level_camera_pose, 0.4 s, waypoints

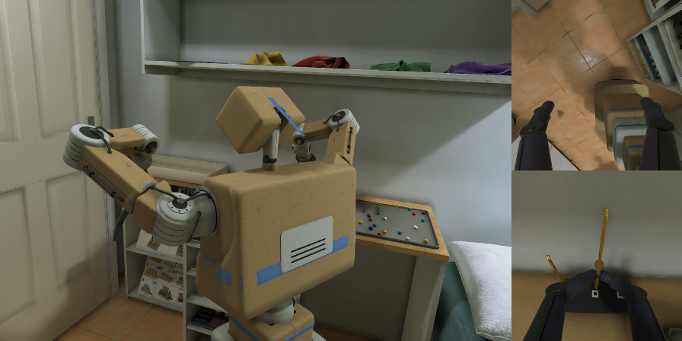R 281 400 1666, 28 56 78, 94 0 -33, 0, tips 0 -7 145, 0 9 146. L -348 489 1037, 0 100 0, 76 0 65, 126, tips 0 75 146, 0 -74 147. Base. Camera 521, 1 25 97, 100 -5 0
R570600666528556578594500467000t500500500i500500500 L413622509500600500576500565126t500500500i500500500 B500500500

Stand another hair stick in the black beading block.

R569603665528556578594499467000t500514492i500480489
